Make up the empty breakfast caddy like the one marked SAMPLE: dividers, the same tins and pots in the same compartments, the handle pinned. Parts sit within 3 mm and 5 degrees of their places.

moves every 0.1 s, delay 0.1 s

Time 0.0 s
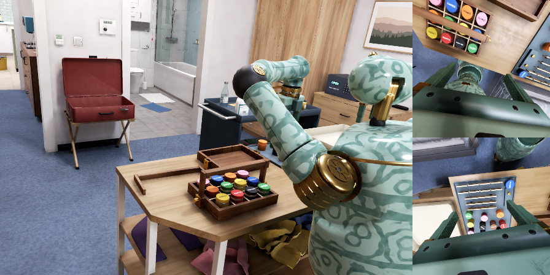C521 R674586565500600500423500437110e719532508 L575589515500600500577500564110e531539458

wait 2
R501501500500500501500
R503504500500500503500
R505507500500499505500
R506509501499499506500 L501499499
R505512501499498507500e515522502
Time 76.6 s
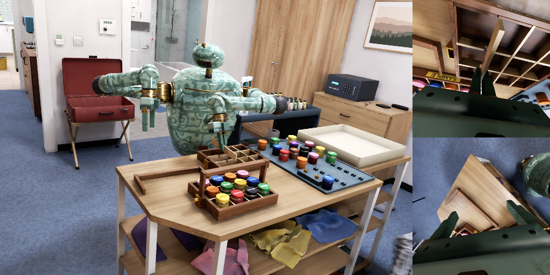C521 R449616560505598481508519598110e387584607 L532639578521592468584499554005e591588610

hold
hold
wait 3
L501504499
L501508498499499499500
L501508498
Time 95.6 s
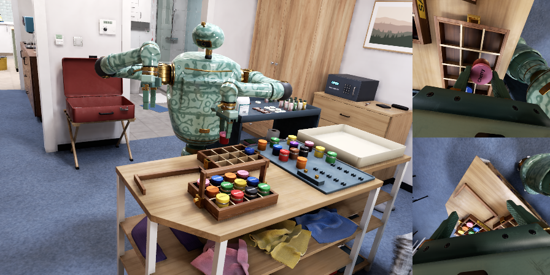C521 R449593560505598481508518598110e390564609 L529626590501600500451501587045e597573620

L464524496499495501500
L482524498
L495519499
L500511500
hold
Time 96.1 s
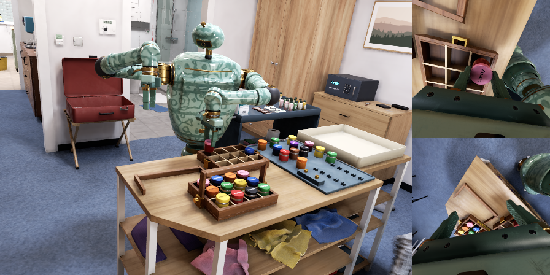C521 R449593560505598481508518598110e390564609 L516637587501600500446501584045e582579615

hold
hold
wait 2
L502509500501500500500
L504518500
L503519500e502518502
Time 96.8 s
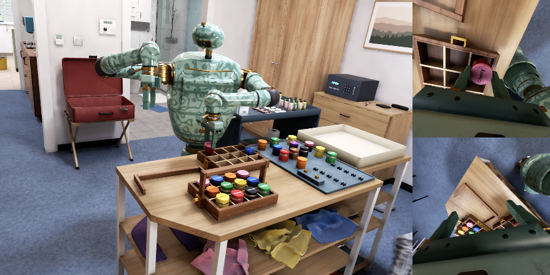C521 R449593560506598481508518598110e390564609 L517640587501600500446500584045e582580616

L501516501
L500511501
L500506501500501500510
L499502501500501500507
L500498501500500500500
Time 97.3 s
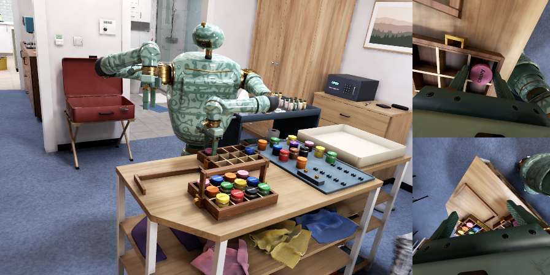C521 R449593560506598481508518598110e390564609 L517647587501600501447500585055e582587616

L500489500
L503480500
L515475500500498500500
L531475500500495500500
L546482500500493500500
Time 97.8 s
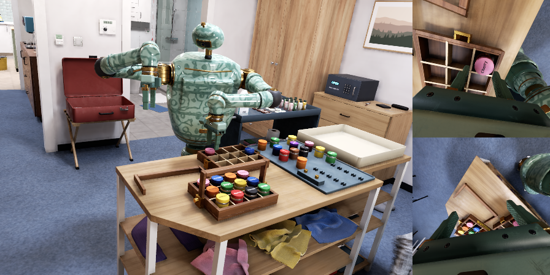C521 R449593560506598481508518598110e390564609 L521638587501600500445500583052e585582616

L555490499500492500500
L559495499501491500500
L561496500501491500508
L561497500500491500500e543501528
L561498499500491500500e539503530
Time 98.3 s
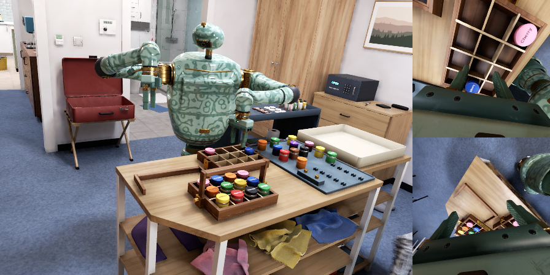C521 R449593560506598481508518598110e390564609 L551634588500600500432499574060e609577627

L560499499500490499500e534502530
L560500500500491499500
L560501500500491499500
L560502500500491500500
L560503500500491500500
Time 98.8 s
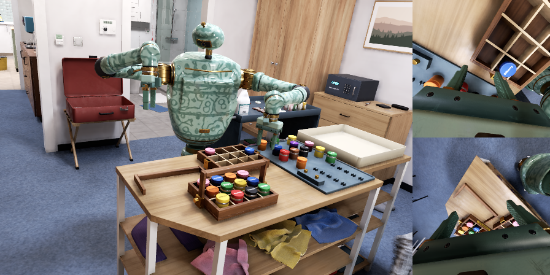C521 R449593560506598481508518598110e390564609 L584634589500600500420500561060e626578645

L559505499500491499500
L559506499500491499500
L557507500500491499500
L550506500500492500500
L541505500500494500500
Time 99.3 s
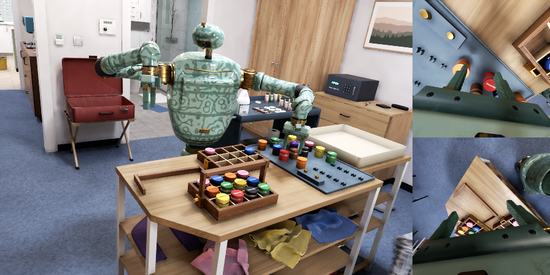C521 R449593560506598481508518598110e390564609 L615637590499600500412499547060e635580658

L530503500500496499500
L519502500500497499500
L509501500
hold
hold
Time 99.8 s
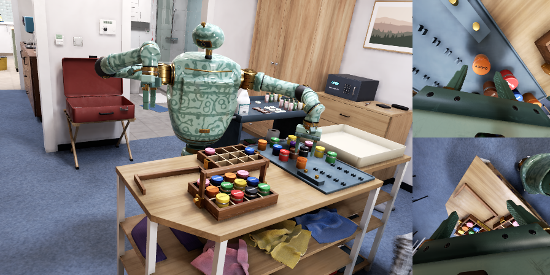C521 R449593560506598481508518598110e390564609 L627638590500600500409499541060e636581661

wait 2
L499509500
L499519499
L499521499
L499518500
L499511500
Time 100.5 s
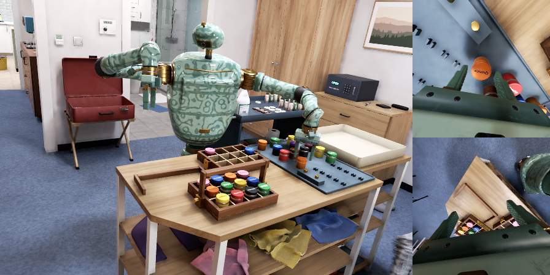C521 R449593560506598481508518598110e390564609 L627645590500600500409500541060e635584661

L500506500499500500475
hold
hold
hold
L500499501
L500490501
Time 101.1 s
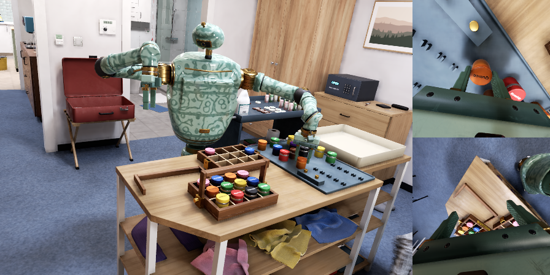C521 R449593560506598481508518598110e390564609 L627648589500600500409500541045e635585661

L500477501
L497461499500501500500
L492453496500505499500
L477457486500515500500
L460468477501525500500
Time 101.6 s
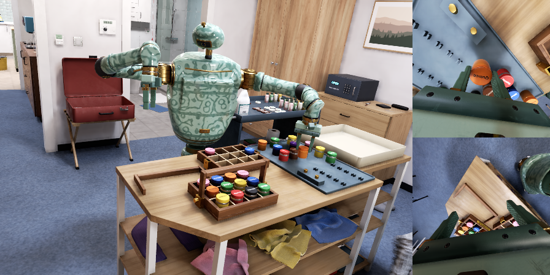C521 R449593560505598481508518598110e390564609 L624631588500600499412501547045e636579660

L451481472501530500500
L447490471500532500500
L447495475499533500500
L446496479499534500500
L446497483500534500500
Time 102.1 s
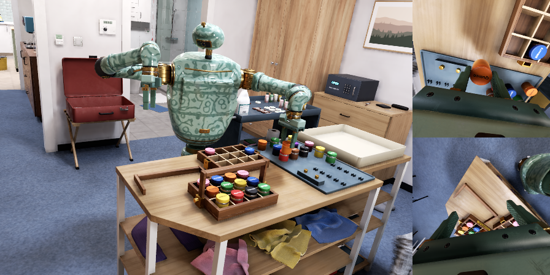C521 R449593560505598481508518598110e390564609 L598624573500600500452500588045e624577642

L445498487500533500500
L445499491499533501500
L445499495499533501500
L444500500500533501500
L443502504500533500500
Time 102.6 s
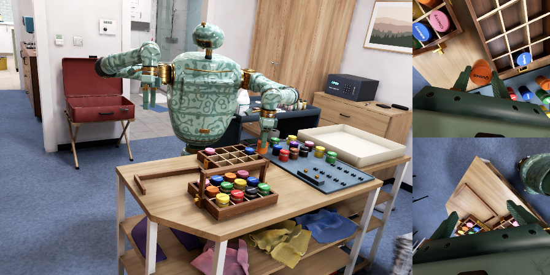C521 R449593560505598481508518598110e390564609 L568623566500600500514500599045e608579627

L443502509500533500500
L443503513500533500500
R500499501 L443505516500533501500
L445509517500532501500
L455517514500526501500
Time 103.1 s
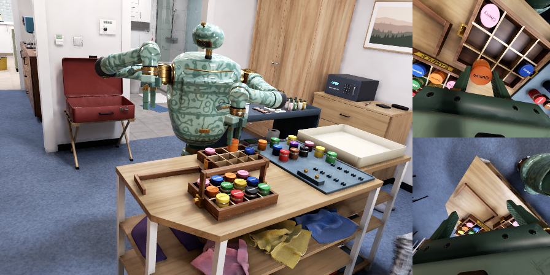C521 R449593560505598481508518598110e390564609 L537626571500600500569500572045e591583619

L467524511500518500500
L483523506499509500500
L495518502
L501509501500500501500
hold
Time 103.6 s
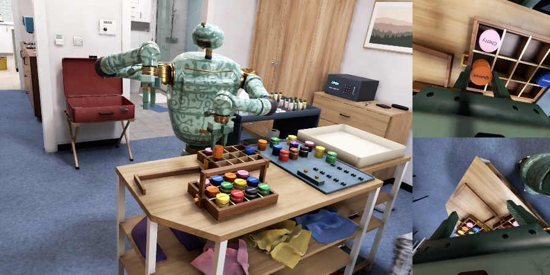C521 R449593560506598481508518598110e390564609 L525637574500600500584500554045e581592617

hold
L500499500
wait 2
L500509502
L500518502
L500520502500500499500
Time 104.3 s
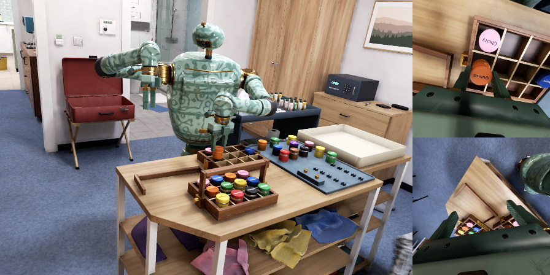C521 R449593560506598481508518598110e390564609 L525638574500600500584500554045e582594618

L500517502
L500512502
L500506502500500500510
L500502501500500500507
hold
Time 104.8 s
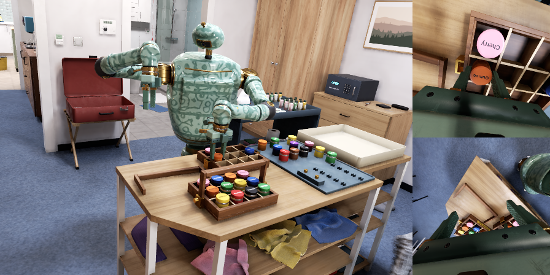C521 R449593560506598481508518598110e390564609 L525646574501600500584499554047e581599619

hold
L500497501
L500488501
L503478501
L518474506
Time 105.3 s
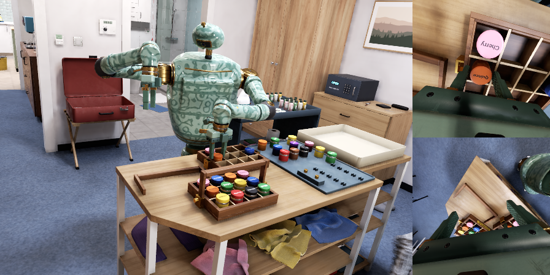C521 R449593560506598481508518598110e390564609 L525645575501600500584499554052e581598619

L536476513
L550484518e549494515
L558491520e553499523
L560496521501499500500e553500528
L561496522e551499533
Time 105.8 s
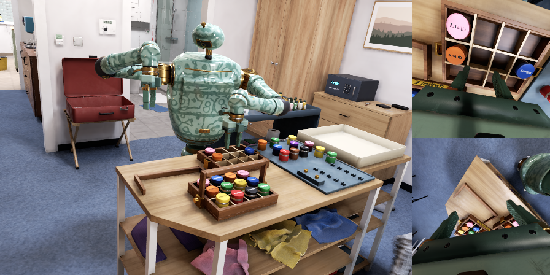C521 R449593560506598481508518598110e390564609 L545635582501600499584500554052e601592625

L562497523
L561497522500500500508
L562499522
L562499522501499499500
L561499522
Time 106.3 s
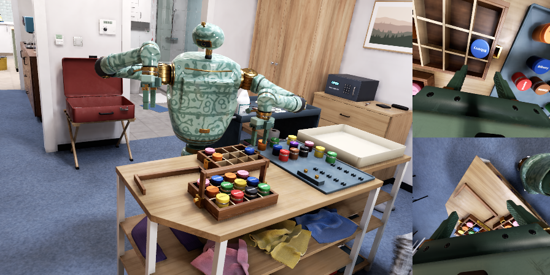C521 R449593560506598481508518598110e390564609 L577633595500600499583501555060e626592647

L561500522
L562501523
L561501523501499500500
L561501522
L561502522
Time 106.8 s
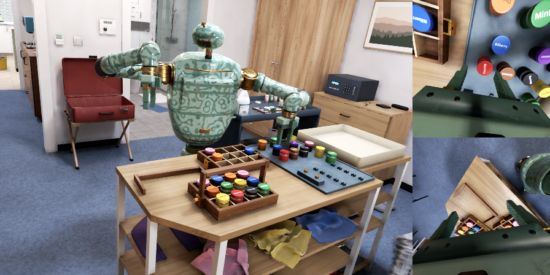C521 R449593560506598481508518598110e390564609 L609633608500600500583500556060e639588673

L560503522
L560503522500499499500
L560504522
L558504521
L552504519
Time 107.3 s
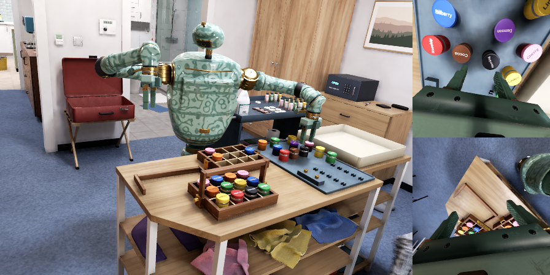C521 R449593560506598481508518598110e390564609 L641635621500600500582500557060e642582693

L543503516
L532502512500499500500
L520501508
L510500504
hold
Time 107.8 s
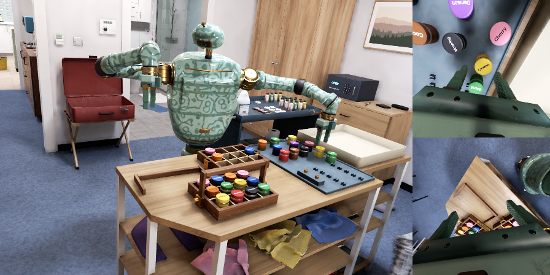C521 R449593560506598481508518598110e390564609 L662636629500600500581500558060e642579698

hold
hold
hold
L499510500500501500500
L498520501
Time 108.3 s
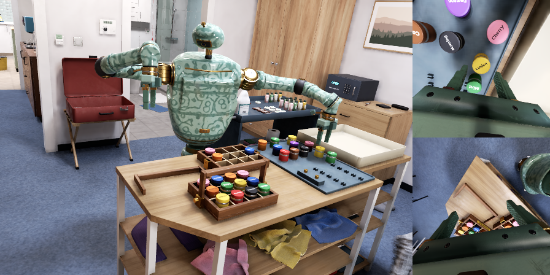C521 R449593560506598481508518598110e390564609 L663636629500600500581500558060e642579698

L498523501
L499519501
L500513501
L500506501499500499476
L500502500
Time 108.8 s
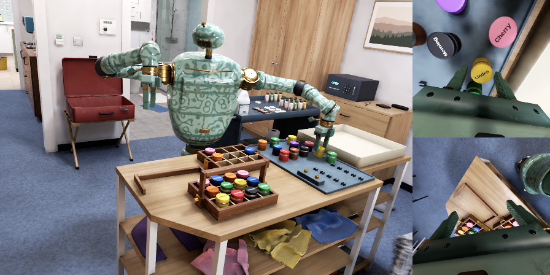C521 R449593560506598481508518598110e390564609 L662646629500600500582500557060e642581698

hold
hold
L500498500
L500489500499500499500
L500476500498500497500
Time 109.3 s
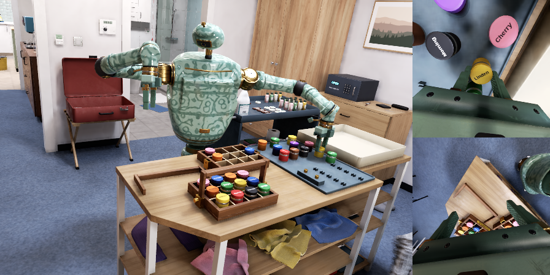C521 R449593560505598481508518598110e390564609 L662646629501600500582500557045e642581698

L498461498496499495500
L492452494495495495500
L475458487495487497500
L458471478494479499500
L447483473494474501500
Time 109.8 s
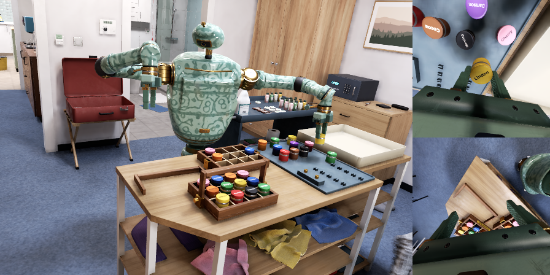C521 R449593560505598481508518598110e390564609 L655626625509599492573499568045e641576701

L443492472495471503500
L441496471495471505500
L442497471495471505500
L442497472495471505500
L441497472496471506500
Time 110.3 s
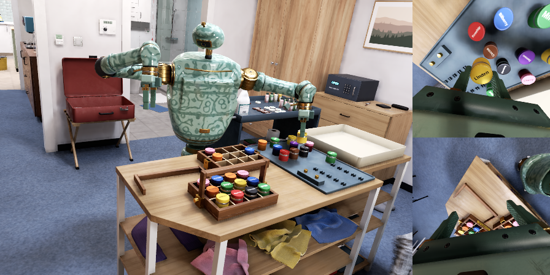C521 R449593560505598481508518598110e390564609 L625623608509599487529510595045e641584685

L441498472496470507500
L441499472496470507500
L441499472497471507500
L442499472497471507500
L441500473498471507500
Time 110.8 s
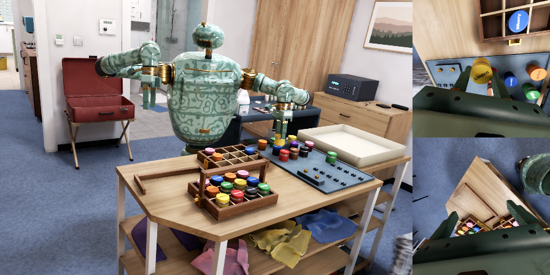C521 R449593560505598481508518598110e390564609 L594622592506599485474516595045e634586659

L441501473498471508500
L442502473499471507500
L442503473500470507500
L442503473501470507500
L442503473501471507500e452496466
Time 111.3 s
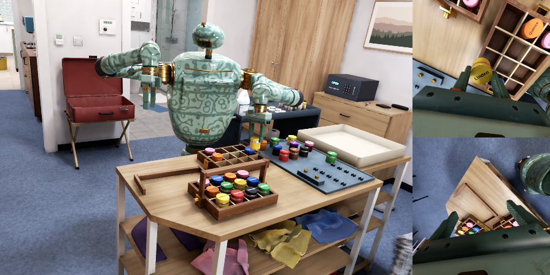C521 R449593560505598481508518598110e390564609 L563623576502599485427512567045e616582634

L442505473502471506500e447498469
L445510475503472505500
L455518481505477504500
L469525488507484502500
L485525495507491501500
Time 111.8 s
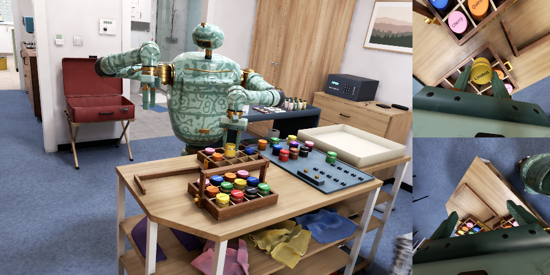C521 R449593560505598481508518598110e390564609 L536629562500600493404502527045e589581617

L496520499505497500500
L501511501
L501503501501500500500
hold
hold
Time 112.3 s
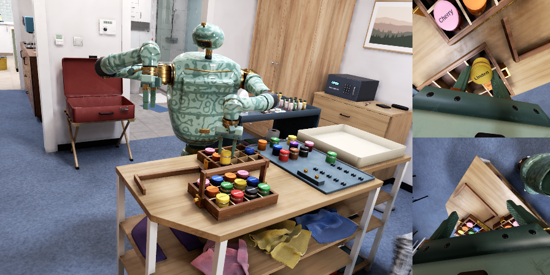C521 R449593560506598481508518598110e390564609 L533636561500600500402500522045e581584616

hold
hold
L501509500
L501518500500499500500
L501520501
L501516501
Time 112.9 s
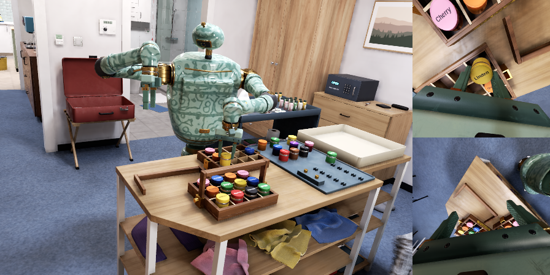C521 R449593560506598481508518598110e390564609 L534640561500600500402500521045e580587616

L501511501
L501506500500500500510
L501502500500500499508
hold
L500499501500500500500
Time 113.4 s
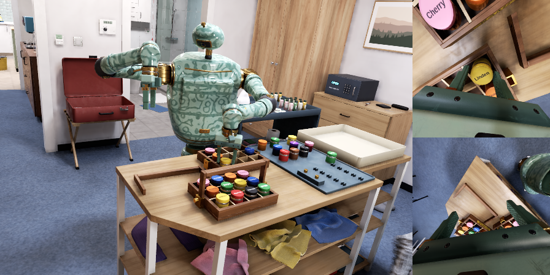C521 R449593560506598481508518598110e390564609 L534646561501600500402501521053e580590616

L500497501
L500489500
L502481502500499500500
L512476511500492500500
L525477521500484500500
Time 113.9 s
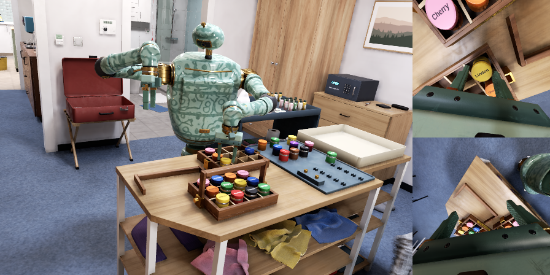C521 R449593560506598481508518598110e390564609 L534642561501600500402501520053e581587616

L537483529500478500500
L542490535500473500500
L545494538500471500500
L546495538501471500507
L546497538501471500500
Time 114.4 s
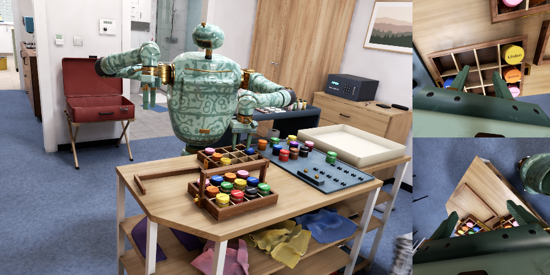C521 R449593560506598481508518598110e390564609 L552634577501600499402500479053e606580626

L546498539501470500500e545494538
L545500539501471500500
L546501539501471500500
L546502538501471500500
L546504538501471500500
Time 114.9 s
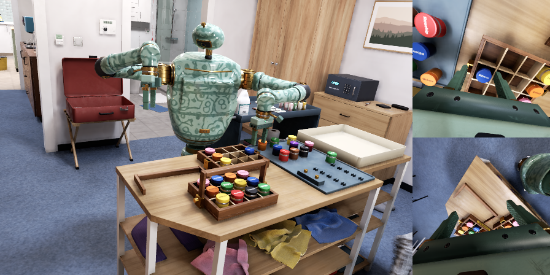C521 R449593560506598481508518598110e390564609 L576633599500600499427500432060e629576648

L545506538500471500500
L543507536500472500500
L538507532501476500500
L531506527501480500500
L522504519501485499500
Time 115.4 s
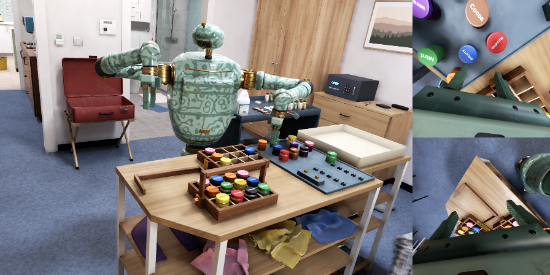C521 R449593560506598481508518598110e390564609 L598636619500600499469499405060e641575677

L515502512500491499500
L507501506500496500500
hold
L500500501
hold
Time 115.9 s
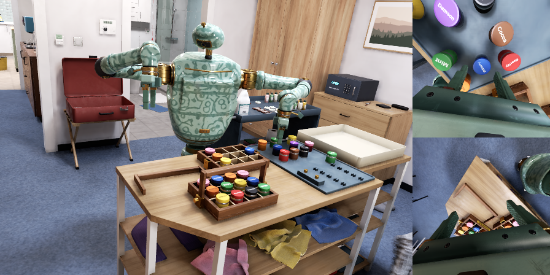C521 R449593560506598481508518598110e390564609 L605638625500600499485499401060e642576686

hold
L500510499
L500520499501500499500
L500522499
L500518499
L500512500
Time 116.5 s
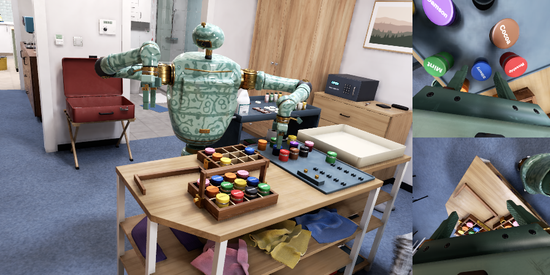C521 R449593560505598481508518598110e390564609 L605646624501600501485501401060e642578684

L500506501499500500476
L500502501
hold
hold
L500499500
L500489500
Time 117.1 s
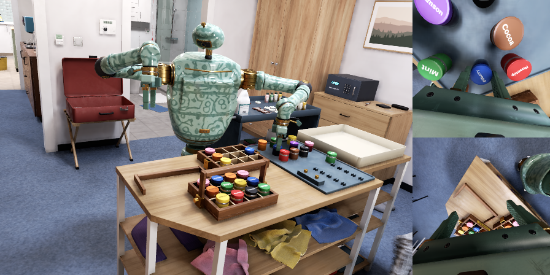C521 R449593560506598481508518598110e390564609 L605648624501600500485500401045e642579684

L499477500
L498464499500502500500
L496455495501506500500
L489460488501516500500
L482470481500526500500
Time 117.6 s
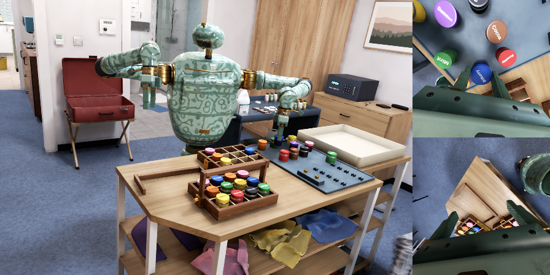C521 R449593560505598481508518598110e390564609 L604632623501600500478500402045e642575684

L479481476500531500500
L478489476500533500500
L477494476500533501500
L477497477500533500500
L477497479500533500500
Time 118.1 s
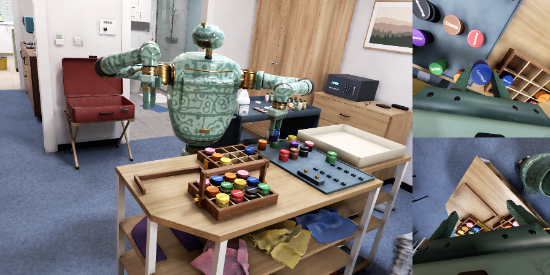C521 R449593560505598481508518598110e390564609 L593624610500600500427501432045e638573667

L476497481500533500500
L475498483500533501500
L475499485500533501500
L475498486500533500500
L474498488499533500500
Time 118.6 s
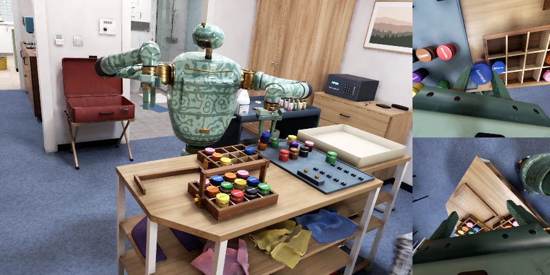C521 R449593560505598481508518598110e390564609 L580624599500600501401501488045e631575651

L473499490499533501500
L473500492500533500500
L472500494500533500500
L471500495500533500500
L470501497500533501500
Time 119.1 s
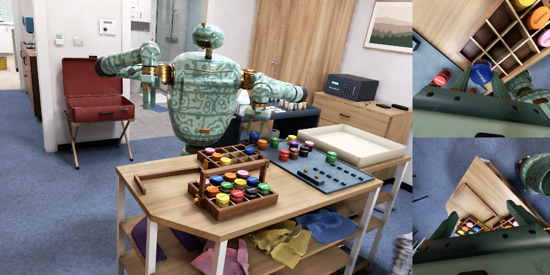C521 R449593560505598481508518598110e390564609 L565624594501600500412500548045e622578639

L470501499500533501500
L470502501500533500500e478513484
L469502503500533500500
L468502505500533500500
L468503506500532501500
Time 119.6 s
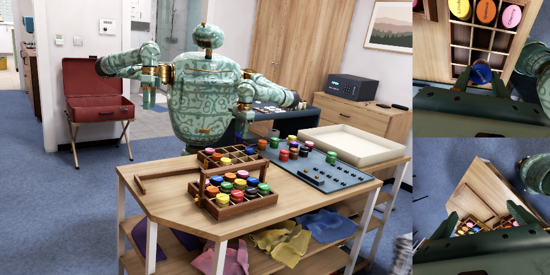C521 R449593560505598481508518598110e390564609 L549625593501600501457500590045e610583629

L468505506500532501500e475516488
L469509506499532500500e474520490
L472516506499529500500
L477522505500523501500
L487522504500513501500
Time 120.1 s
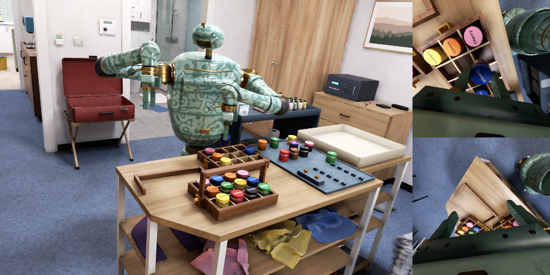C521 R449593560505598481508518598110e390564609 L532631595501600500513500599045e597592623

L496518502500505500500
L500510501
hold
hold
hold
hold
